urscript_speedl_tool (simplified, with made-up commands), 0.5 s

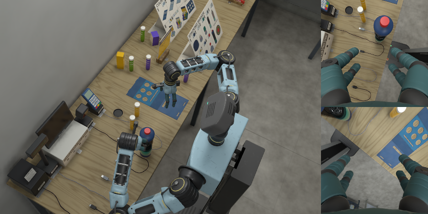R 142 1436 994, -1 100 1, -25 -1 97, 92, tips 19 -54 131, 19 54 131, -19 55 131, -19 -55 131. L -19 1392 699, 10 90 43, 97 1 -23, 60, tips 19 38 131, 19 -38 131, -19 -38 131, -19 38 131. Base. Camera 1737, 6 84 54, 100 -7 0

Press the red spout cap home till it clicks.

right: speedl(in_tool([0.000, 0.001, 0.000, 0.00, 0.00, 0.00]), a=5)
right: rq_move(45)
right: set_thumb([0.000, 0.000, 0.000])
right: set_index([0.000, 0.000, 0.000])
right: set_middle([0.000, 0.000, 0.000])
right: set_ring([0.000, 0.000, 0.000])
left: speedl(in_tool([0.001, 0.001, -0.040, 0.00, 0.00, 0.00]), a=5)
left: rq_move(117)
left: set_thumb([0.000, 0.000, 0.000])
left: set_index([0.000, 0.000, 0.000])
left: set_middle([0.000, 0.000, 0.000])
left: set_ring([0.000, 0.000, 0.000])
set_base([0.000, 0.000, 0.000])
